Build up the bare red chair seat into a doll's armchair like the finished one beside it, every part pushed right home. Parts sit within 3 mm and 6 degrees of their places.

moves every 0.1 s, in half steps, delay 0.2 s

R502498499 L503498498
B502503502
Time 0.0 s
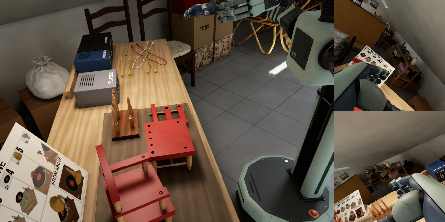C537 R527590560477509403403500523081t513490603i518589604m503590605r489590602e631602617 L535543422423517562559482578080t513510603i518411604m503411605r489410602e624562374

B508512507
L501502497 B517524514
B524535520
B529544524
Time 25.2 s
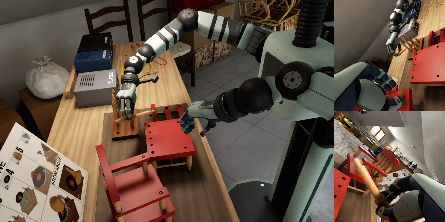C537 R459633423499587451476452415014t512525604i520552605m506552605r492536547e515581512 L512608374482598512582521447020t513477605i518444606m504444605r490444602e596574317

R516488488479528485500
R516490488478528483500
R516492488478528483500
R518492487479526485500
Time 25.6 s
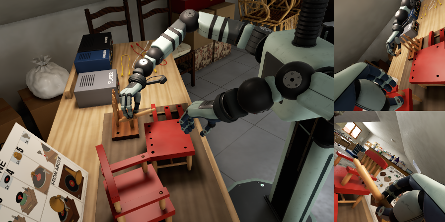C537 R462630420498579438454444431014t512525604i520552605m506552605r492536547e517584518 L512608374482598512582521447020t513477605i518444606m504444605r490444602e596574317

R518494487478526483500
R518494487478528483500
R516496488480528482500
R516498488480528482500
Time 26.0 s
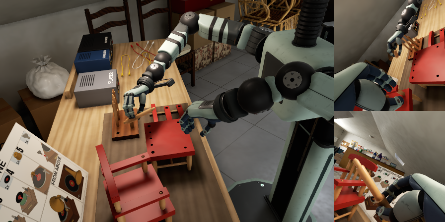C537 R465628416493568427434442452014t512525604i520552605m506552605r492536547e518587521 L512608374482598512582521447020t513477605i518444606m504444605r490444602e596574317

R518500487479528485500
R518502487479528485500
R518502487478528483500
R518502487478528483500e488530481
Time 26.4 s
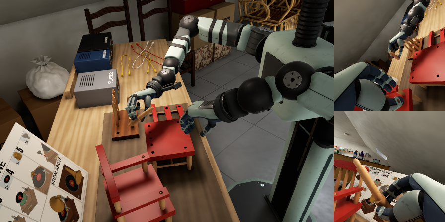C537 R468628413485558420420446476014t512525604i520552605m506552605r492536547e517591521 L512608374482598512582521447020t513477605i518444606m504444605r490444602e596574317

R517502485479528485500e489534474
R517502485478528483500
R519502486480528482500
R519502486480528482500
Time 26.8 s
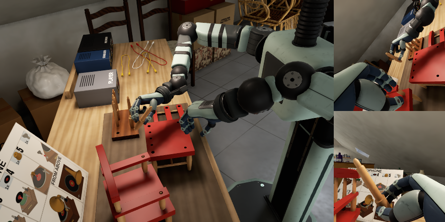C537 R471628410474547416411454501014t512525604i520552605m506552605r492536547e515597517 L512608374482598512582521447020t513477605i518444606m504444605r490444602e596574317

R517502485479528485500
R517502485479528485500
R517504485478528483500
R518504484478528483500
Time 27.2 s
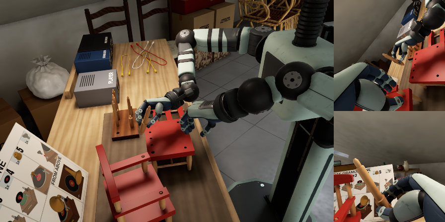C537 R474628406462538416409468526014t512525604i520552605m506552605r492536547e512602509 L512608374482598512582521447020t513477605i518444606m504444605r490444602e596574317

R518508484478528483500
R519508486478528483500
R518512487481526484500
R514520489484522486500
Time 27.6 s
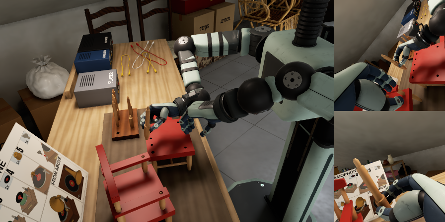C537 R477629403450530419414485548014t512525604i520552605m506552605r492536547e510604496 L512608374482598512582521447020t513477605i518444606m504444605r490444602e596574317

R510522494489516490500
R506514499495508496500
hold
hold
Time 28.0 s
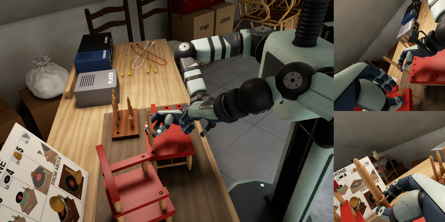C537 R479633400440527425422499562014t512525604i520552605m506552605r492536547e510606486 L512608374482598512582521447020t513477605i518444606m504444605r490444602e596574317

hold
R501502502
R503506501
R502510499
R502510499497500499500
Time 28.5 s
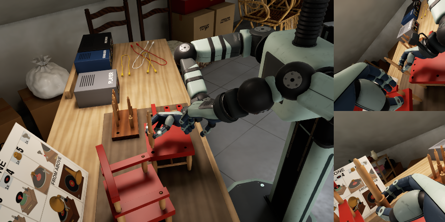C537 R479634400439526425422500563014t512525604i520552605m506552605r492536547e510606485 L512608374482598512582521447020t513477605i518444606m504444605r490444602e596574317

R502510499
R503510501
R503510501
R503510501
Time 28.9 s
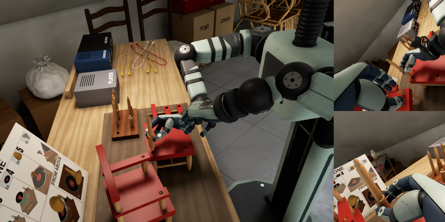C537 R479636399439526425422501563014t512525604i520552605m506552605r492536547e511607484 L512608374482598512582521447020t513477605i518444606m504444605r490444602e596574317

R502510503
R502510503
R502510503
R502510503
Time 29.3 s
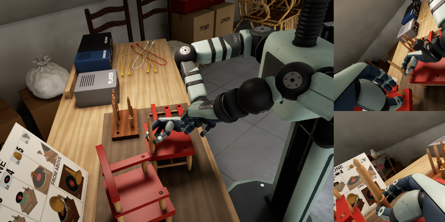C537 R479639399439526425422501563014t512525604i520552605m506552605r492536547e511607483 L512608374482598512582521447020t513477605i518444606m504444605r490444602e596574317

R502510503
R503510501
R503508501
R502504503
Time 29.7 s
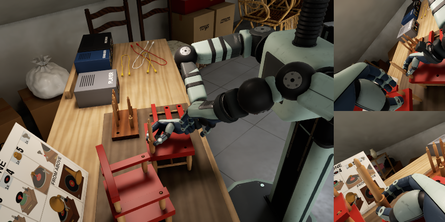C537 R479641399439526425422501563014t512525604i520552605m506552605r492536547e511607482 L512608374482598512582521447020t513477605i518444606m504444605r490444602e596574317

hold
hold
Rt501512497i499495499
Rt500506499i500497500m500496499
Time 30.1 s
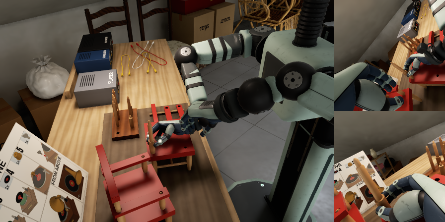C537 R479642399439525425422501563014t513525604i520552605m506552605r492536547e511607482 L512608374482598512582521447020t513477605i518444606m504444605r490444602e596574317

Rt499500500i500500499m500500501
Rt500499500i500501500m500501500
hold
Rt500500499i500501500m500501499
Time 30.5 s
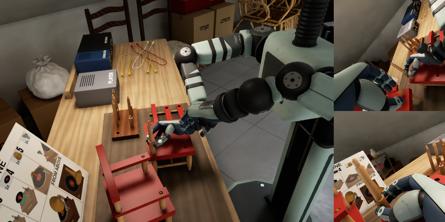C537 R479642399439526425422501563016t513524605i520552605m506552605r492536547e511608482 L512608374482598512582521447020t513477605i518444606m504444605r490444602e595574317

Rt500499500i500502500m500502500
Rt500497500i500503500m500503500
hold
Rt500499500i500502500m500503500r500499503
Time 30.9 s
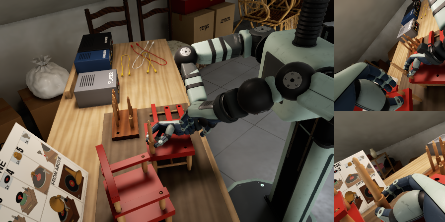C537 R479642399439526425422501563018t513523604i520554605m506554605r492536547e511608482 L512608374482598512582521447020t513477605i518444606m504444605r490444602e595574317

Rr500498505
Ri500501500r500498506
Rr500499505
Rt500499500r500500504
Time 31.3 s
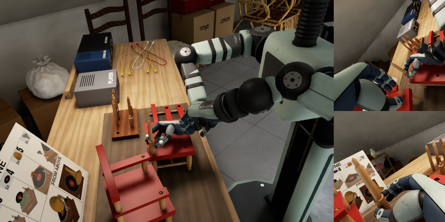C537 R479642399439526425422501563023t513521604i520557605m506557605r492535549e511608482 L512608374482598512582521447020t513477605i518444606m504444605r490444602e596574317

hold
hold
hold
Re500508512
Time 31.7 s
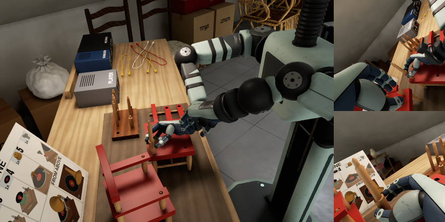C537 R479642399439526425422501563024t513521604i520557605m506558605r492534555e511608482 L512608374482598512582521447020t513477605i518444606m504444605r490444602e596574317

Re498510520
hold
Re501510516
hold
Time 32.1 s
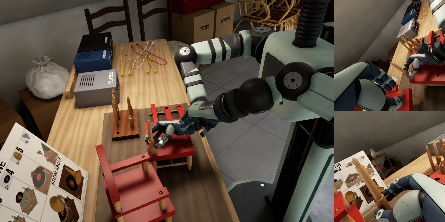C537 R479642399439526425422501563025t513520604i520557605m506558605r492534555e511608484 L512608374482598512582521447020t513477605i518444606m504444605r490444602e596574317

Re502514515
R501498502
hold
Re503516501
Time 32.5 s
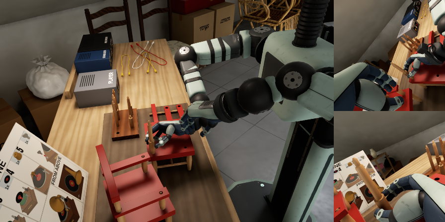C537 R479642399439525425422501563025t513520604i520557605m506558605r492534555e511610486 L512608374482598512582521447020t513477605i518444606m504444605r490444602e596574317

R500500504
Re504518495
hold
Re504516488
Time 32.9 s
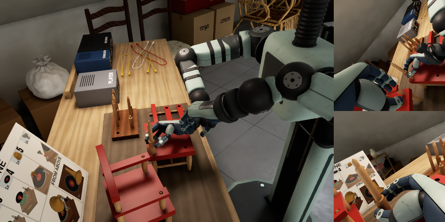C537 R479642399439526425422501563025t513520604i520557605m506558605r492534555e511612487 L512608374482598512582521447020t513477605i518444606m504444605r490444602e596574317

hold
Re506514480
hold
R502498508503500501500t500498500i500502500m499502500e507518481
